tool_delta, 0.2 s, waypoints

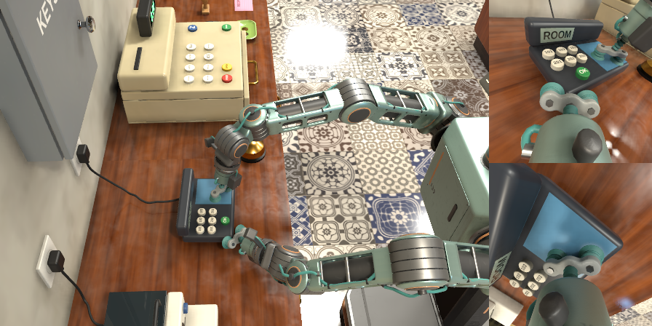R -74 1071 813, -20 97 -11, 63 21 75, 0. L -38 1073 681, -68 35 64, 68 -1 73, 0. Camera 1125, 0 76 65, 100 1 0

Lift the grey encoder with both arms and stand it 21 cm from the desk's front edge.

R449470509504501497500 L469471459499501501500
